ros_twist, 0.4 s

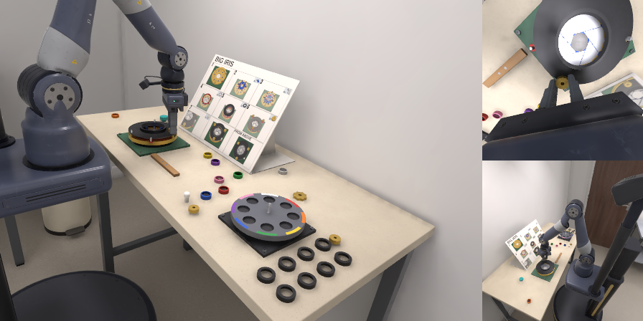R 401 38 63, 0 0 -100, 31 95 0, 24. Base. Camera -102 -898 468, 59 68 -43, 78 -61 9

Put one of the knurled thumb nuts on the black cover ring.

twist: {linear: {x: 0.001, y: -0.001, z: -0.002}, angular: {x: 0.01, y: -0.01, z: -1.65}}
gripper: {position: 0.000}
cmd_vel: {linear: {x: 0.000, y: 0.000}, angular: {z: 0.000}}
